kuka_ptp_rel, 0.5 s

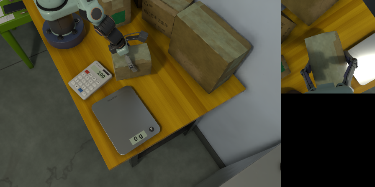R joints -7 29 5 125 -18 15 -55, 327 145 119, 11 36 -93, 95 -30 0, 81. Camera 734 -75 808, -36 23 -90, 51 86 2

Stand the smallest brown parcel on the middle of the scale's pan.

PTP_REL {A1 8.85, A2 13.06, A3 -3.91, A4 -22.90, A5 -6.91, A6 13.99, A7 -7.73}
GRIP(77.6)
